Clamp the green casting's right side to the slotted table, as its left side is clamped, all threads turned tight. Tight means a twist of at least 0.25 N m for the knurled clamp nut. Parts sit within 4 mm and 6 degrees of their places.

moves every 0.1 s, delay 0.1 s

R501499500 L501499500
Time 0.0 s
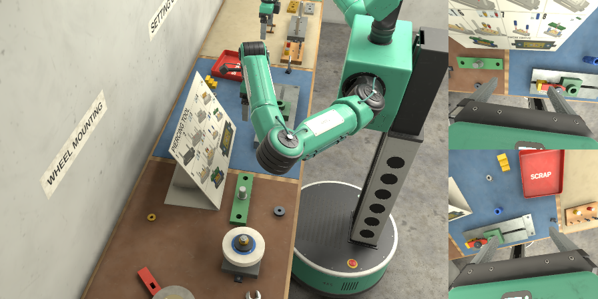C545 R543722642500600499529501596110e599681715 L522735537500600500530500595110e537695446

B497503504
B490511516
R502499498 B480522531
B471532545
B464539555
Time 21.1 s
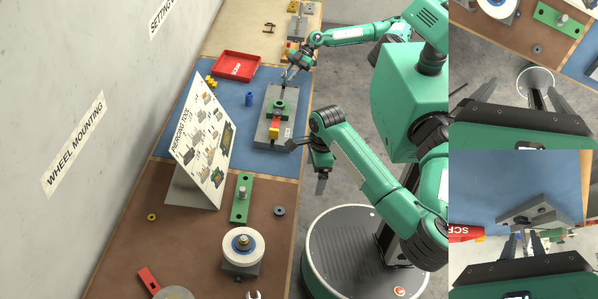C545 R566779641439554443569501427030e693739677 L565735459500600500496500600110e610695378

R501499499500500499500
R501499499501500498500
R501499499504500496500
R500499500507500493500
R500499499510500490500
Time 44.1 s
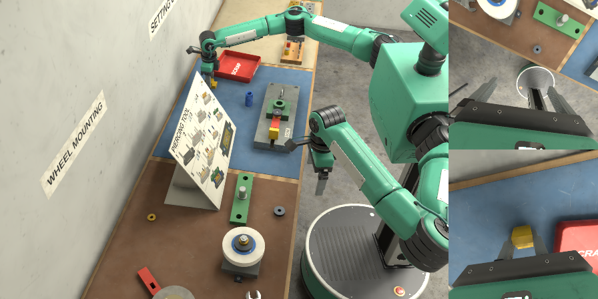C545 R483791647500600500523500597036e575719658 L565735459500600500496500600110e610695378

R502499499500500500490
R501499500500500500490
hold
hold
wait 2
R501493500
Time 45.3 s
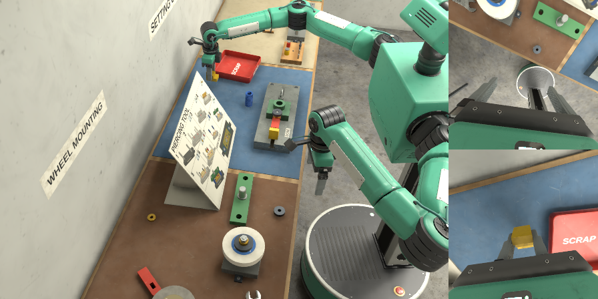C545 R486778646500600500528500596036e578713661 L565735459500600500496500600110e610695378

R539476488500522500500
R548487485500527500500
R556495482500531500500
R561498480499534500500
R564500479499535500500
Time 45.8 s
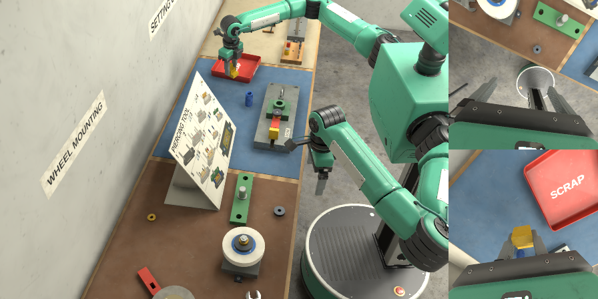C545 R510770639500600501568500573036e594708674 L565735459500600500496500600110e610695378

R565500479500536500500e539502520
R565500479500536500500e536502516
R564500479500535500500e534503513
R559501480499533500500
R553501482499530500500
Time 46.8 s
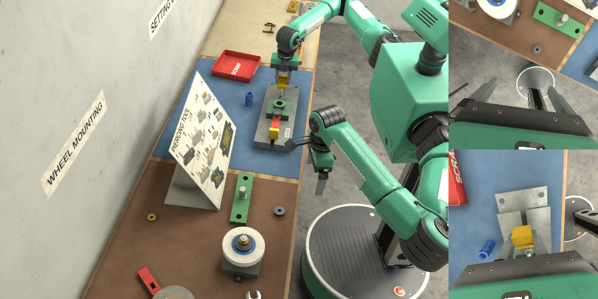C545 R562772623499600500598501480036e628713688 L565735459500600500496500600110e610695378

R503498499
hold
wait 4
R501501500
R501505500
R501511501500501500500
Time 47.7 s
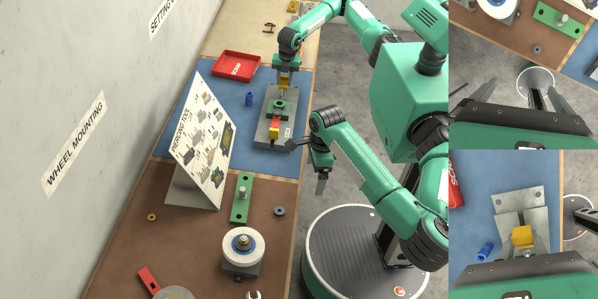C545 R563773622500600500598500479036e629713688 L565735459500600500496500600110e610695378

R501514501
R501514501
R502512500
R501507499
R501503499
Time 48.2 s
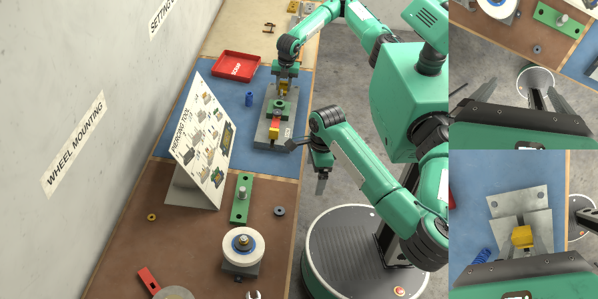C545 R563780623500600500598500478036e629714688 L565735459500600500496500600110e610695378

hold
hold
R501498500
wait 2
R501498499
R501499499500500500514
hold
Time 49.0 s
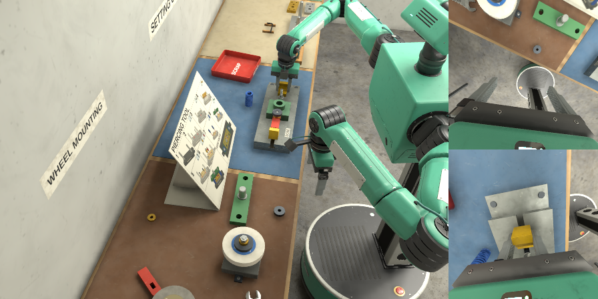C545 R563781623500600500598500478040e628714688 L565735459500600500496500600110e610695378

hold
hold
R501497500 L502499498500499500500
R501492500 L503500495500497500500
R501482498 L505501489500495500500
R501469494500498501500 L509502481500491500500
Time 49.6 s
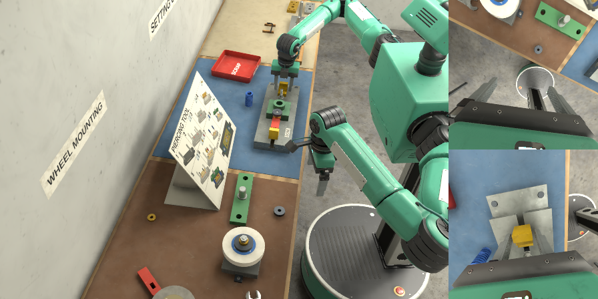C545 R563780623500600500598500478050e629714688 L566735458500600500494500600110e611695377

R500459487500494500500 L512502472500486500460
R499456478500489500500 L516502463500481500460
R497462467500485500500 L517503457500477500460
R495474456500480500500e455485485 L518503455500476500470
R494485447500475500500e446484479 L517503458500478500500
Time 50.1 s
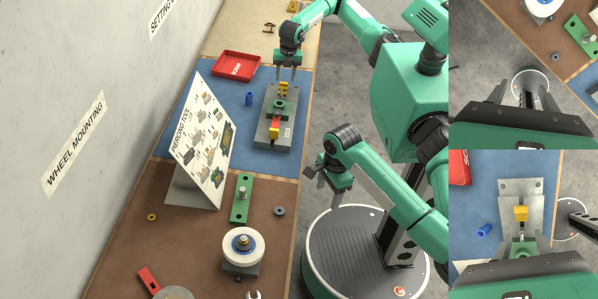C545 R562759611499600500600501497050e621710686 L573737440500600500461500592057e628702370

R494494441500472500500e440485471 L514503466500482500500
R493499437500470500512e436486463 L511503475500486500500
R493500436500469500500 L507501484499491500500
R493500435500469500500 L505500490499495500500
R494500435499469500500
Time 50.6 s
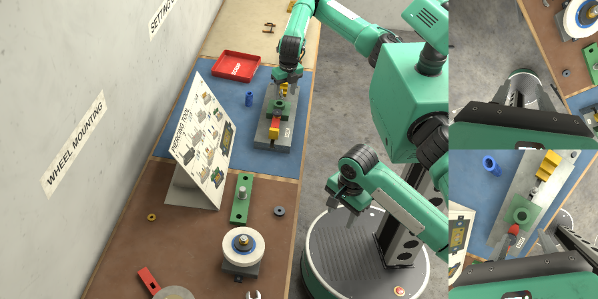C545 R558757578500600501587500549062e589702670 L578738425500600500438500579055e646709366

R493499435499469500500e450494445
R494499436500469500500e455494442
R493499436500469500500e460497439
R493500436499469500500e466500439
R493500435499469500500
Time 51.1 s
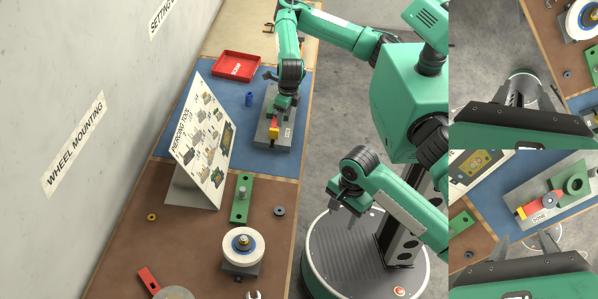C545 R555757547500600501551499586062e563699639 L579738424500600500437500578055e647709366

R493499436499470500500
R493499436499469500500
R493499436499469501500
R493501436499469501500
R493506437500469500500
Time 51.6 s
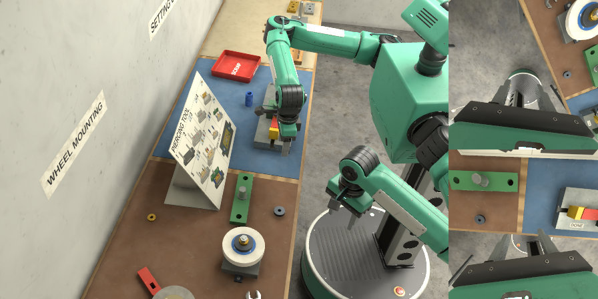C545 R551757507500600500489500599062e551701604 L579738424500600500437500578055e647709366

R493514439500470500500
R493522443499472501500
R493528451499476501500
R494529461499481501500
R496525472499486501500
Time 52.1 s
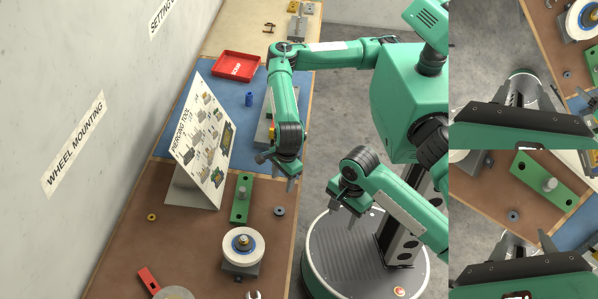C545 R548766478500600501445500583062e551708572 L579738424500600500437500578055e647709366

R497517483500490501500
R498510491500495500500
R499503498499498500500
R500500501
R500499502
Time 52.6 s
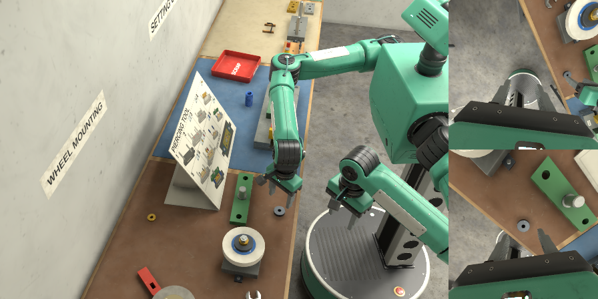C545 R546775469500600500432500573062e553713562 L579738424500600500437500578055e647709366

hold
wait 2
R500499502 L502498502
hold
R501499502
hold
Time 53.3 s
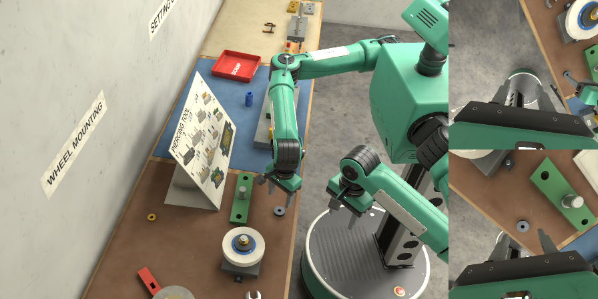C545 R546775469500600500432500573062e553713563 L579738424500600500437500578055e647709366

hold
R501503501
R502509502
R503518502
R502525501
R502529501
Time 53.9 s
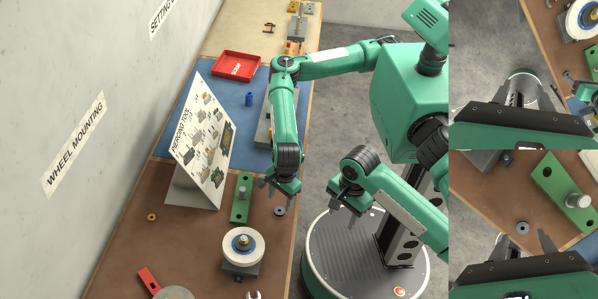C545 R546781469500600500432500573062e553716563 L579738424500600500437500578055e647709366

R503529502
R503521502
R502512501
R501504501
hold
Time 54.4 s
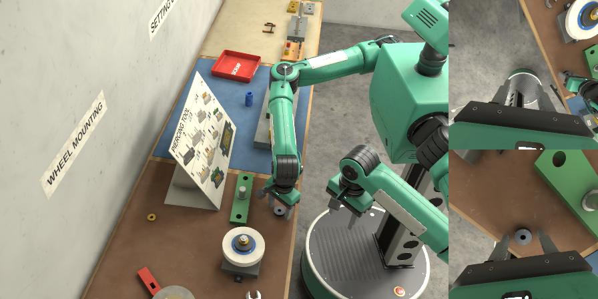C545 R547792469500600500432500573062e553723562 L579738424500600500437500578055e647709366

R501499501
R501499501500500500460
R501499501500500500460
R501499501500500500460
R501499501500500501462
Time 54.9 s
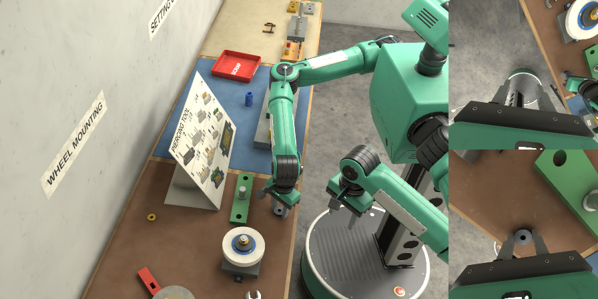C545 R547792470500600500432500573036e553723562 L579738424500600500437500578055e647709366

hold
R501499501500500500500
hold
hold
R501493501
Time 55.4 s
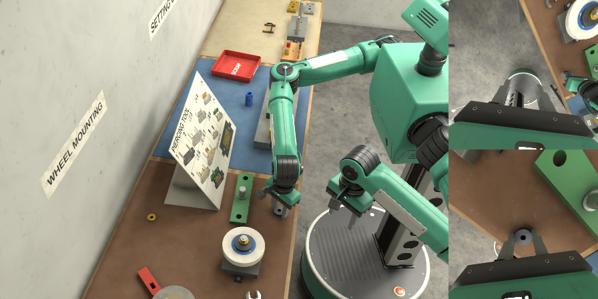C545 R547792470500600500432500573036e553723562 L579738424500600500437500578055e647709366

R501485501
R500471504500501500500
R498460509500502500500
R495453518500503500500
R492451527500505500500
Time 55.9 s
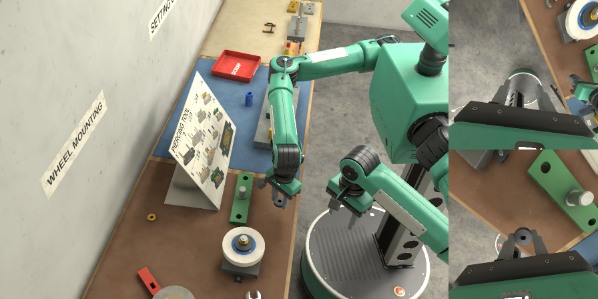C545 R546779472500600500433500575036e552717564 L579738424500600500437500578055e647709366

R489450537500507500500
R486452546500509500500
R483459554500510500500
R481469559500512500500
R481482562500512499500e502490553
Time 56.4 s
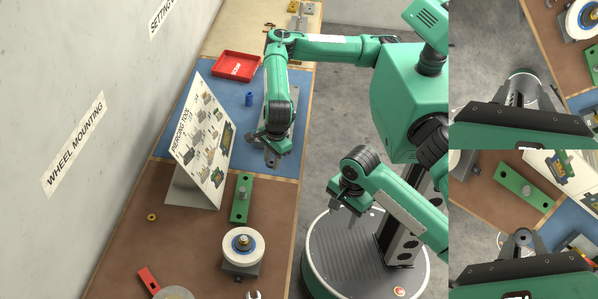C545 R539756495499600500445500584036e550703585 L579738424500600500437500578055e647709366

R480492563500512499500e505494554
R480497562501512500500
R481499562501512500500
R481499563500512500500
R481499563500512500500
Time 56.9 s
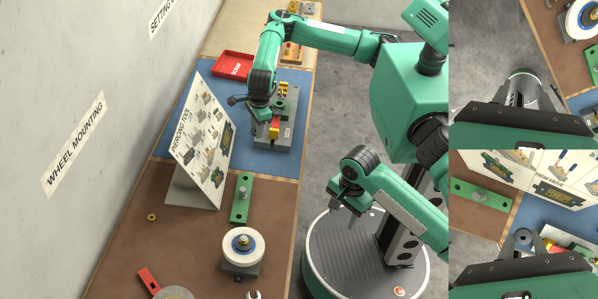C545 R528752524500600500463500593036e553700615 L579738424500600500437500578055e647709366

R481499562500512500500
R481499560501512500500
R482499556501511500500
R484499551500510500500e516501529
R487499542500508500500e514500523
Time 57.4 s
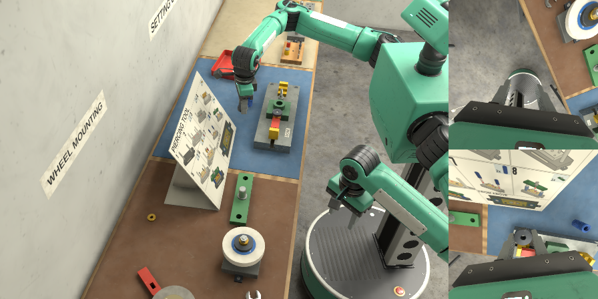C545 R517752556500600500485500599036e562703638 L579738424500600500437500578055e647709366

R491498532500506500500e509500514
R494499521501504500500
R497499513500503501500
R499499506500501501500
hold
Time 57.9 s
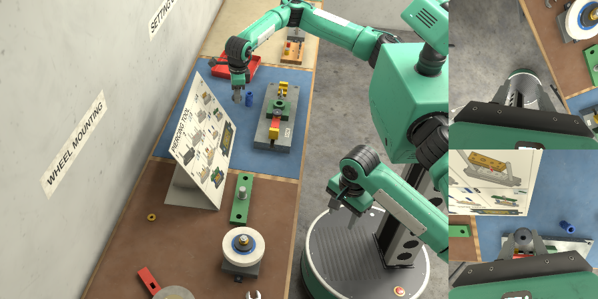C545 R512752571500600500495500600036e567703647 L579738424500600500437500578055e647709366

hold
hold
B500500497
B500501490
B500503478
B500504466
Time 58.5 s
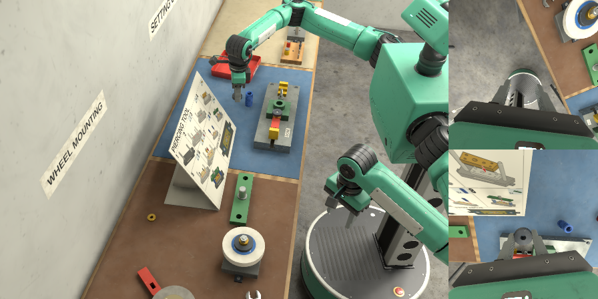C545 R513752574499600500497500600036e569703648 L577738426500600500439500579055e645709366

B500506456
B500507447
B500508438
B500508431
B500509426
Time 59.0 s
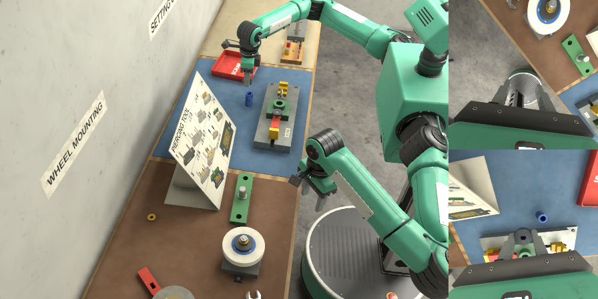C545 R525752600500600500516500599036e591703661 L559738442500600500455500590055e617709369

B500509423
B500509421
B500509421
B500509424
B500509427
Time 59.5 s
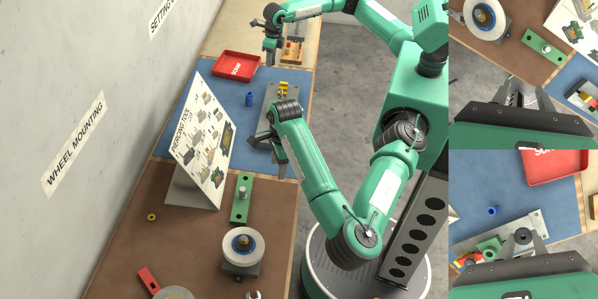C545 R548752631500600500541500591036e632703673 L540738469500600500480500598055e574709386

B500508433
B500507441
B500506449
B500505458
B500504470
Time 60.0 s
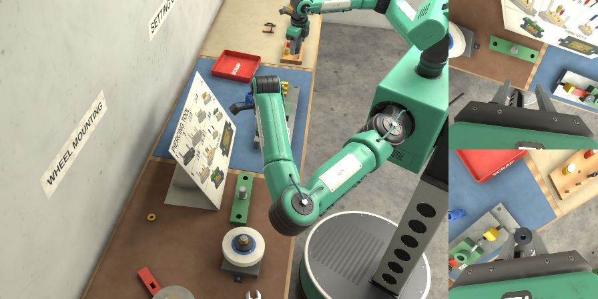C545 R577752654500600500563500578036e667703673 L529738499500600500505500600055e543709408

B500503482
hold
hold
hold
hold
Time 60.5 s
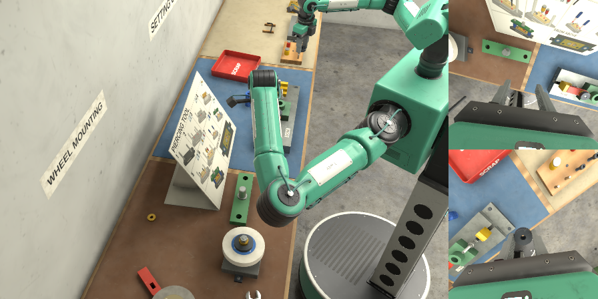C545 R583752657500600500566500575036e676703672 L528738505500600500510500600055e536709415

L499499497500498500500
L495499491500495500500
L488499483500489500500
L482499476500484500500
L475499467500478500500
L470499460500474501500
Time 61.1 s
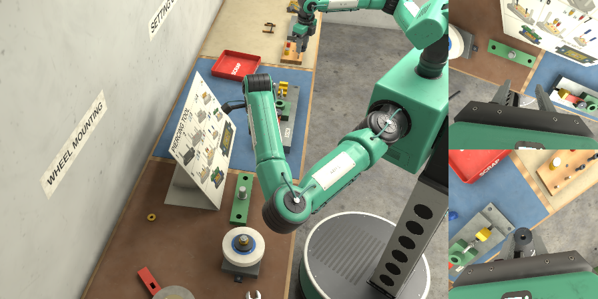C545 R583752657500600500566500575036e676703672 L523738498500600500495500600055e540712410

L464499454499470501500
L461499450499467500500
L459500449500466500500e517511488
L459499448500466501500
L459499448499465501500
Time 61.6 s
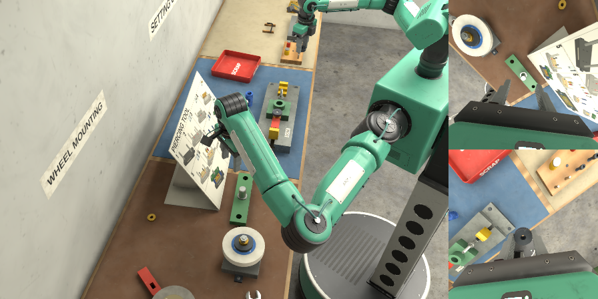C545 R583752657500600500566500575036e676703672 L505738476501600500447500585055e551718401

L460500448499465501500
L459503448499465501500
L458508448499466501500e498501502
L458517448499466501500
L459526448499465501500
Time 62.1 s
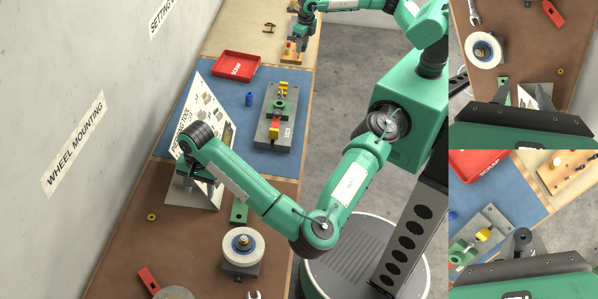C545 R583752657500600500566500575036e676703672 L480740446501600500405500531055e554719399

L459535448499465501500
L460540449499466501500
L462543452499469501500
L465542457499472502500
L471537464499476502500
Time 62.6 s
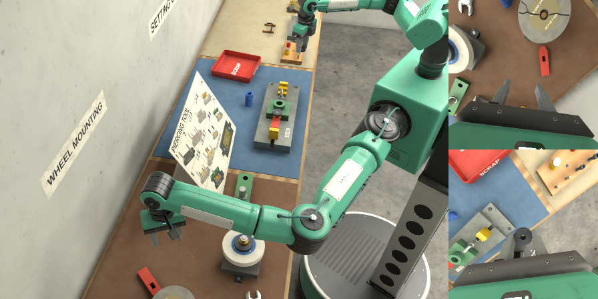C545 R583752656500600500566500575036e676703672 L458760419501600501405502469055e549717402

L478528473499481501500
L486518482499487501500
L491510490499493502500
L496504495
L500500499500499501500
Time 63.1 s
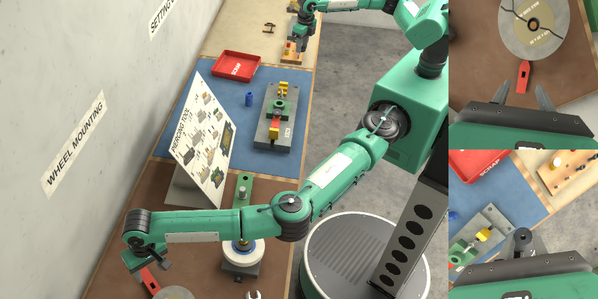C545 R583752657500600500566500575036e676703672 L447774405501600500419501441055e541715409

hold
hold
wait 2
L501498501
L501498502
hold
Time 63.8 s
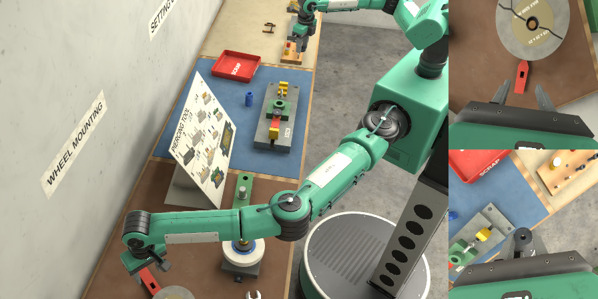C545 R583752657500600500566500575036e676703672 L446775405500600500420500440055e541715410

hold
hold
L501502501
L501508502
L501517503
L501524503500500500500
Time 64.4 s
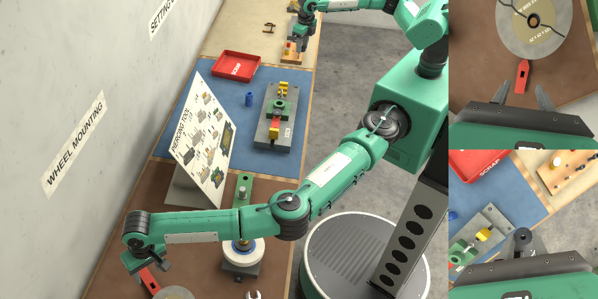C545 R583752657500600500566500575036e676703672 L446776406500600500420500440055e540715410

L501528503
L501527503
L501520503
L501512502
hold
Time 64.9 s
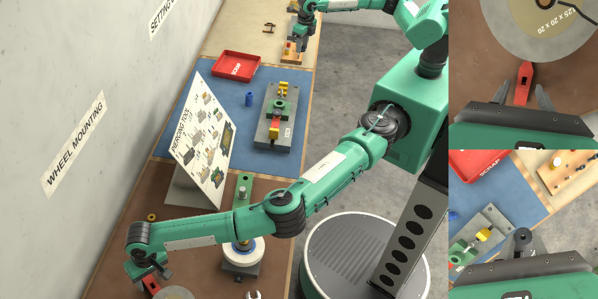C545 R583752657500600500566500575036e676703672 L446790407500600500420500440055e538716412

hold
hold
L502499501500500500460
L501499501500500500460
L501498500500500500460
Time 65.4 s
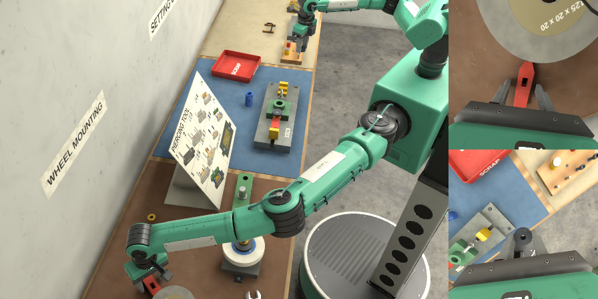C545 R583752657500600500566500575036e676703672 L446792408500600500420500440054e538716413

L502498500500500500490
L502498500500500500490
L502498500500500500490
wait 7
L502497499
hold
hold
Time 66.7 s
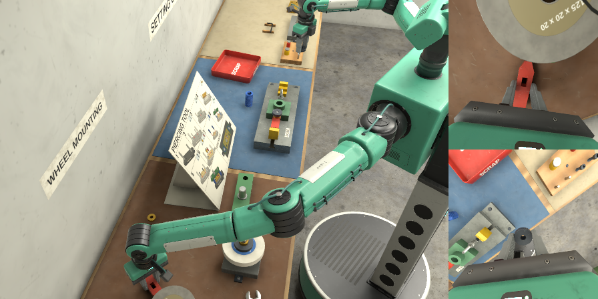C545 R583752657500600500566500575036e676703672 L446792408500600500420500440030e537716413

hold
R502493500500498500500 L502491501
R502485500500496500500 L502483502
R502472500500493500500 L504470504
R501461499500490500500 L507459508500501500500
